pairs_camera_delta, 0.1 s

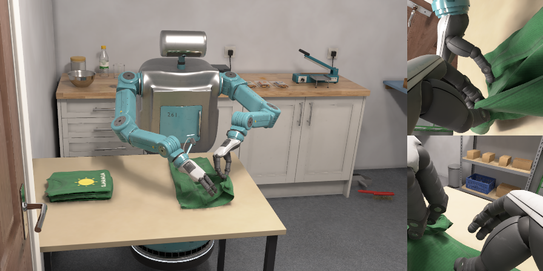R 26 198 1751, 55 71 44, 37 26 -89, 40, tips 15 20 124, 21 75 125, 4 75 125. L 79 150 1789, 10 99 10, 78 -14 61, 2, tips 15 -39 124, 21 -55 126, 4 -56 125. Base. Camera 856, 5 -94 -35

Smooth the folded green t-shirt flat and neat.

R: position x=+5 y=+6 z=+7 rotation rx=+2.5 ry=+1.4 rz=-0.5 grip=+1 thumb thumb_x=+0 thumb_y=+0 thumb_z=+0 index index_x=+0 index_y=+0 index_z=+0 middle middle_x=+0 middle_y=+0 middle_z=+0 | L: position x=+0 y=+0 z=+0 grip=-2 thumb thumb_x=+1 thumb_y=-1 thumb_z=-1 index index_x=+0 index_y=+1 index_z=-1 middle middle_x=+0 middle_y=+0 middle_z=+0 | base forward=+0 left=+0 turn_left=+0.0
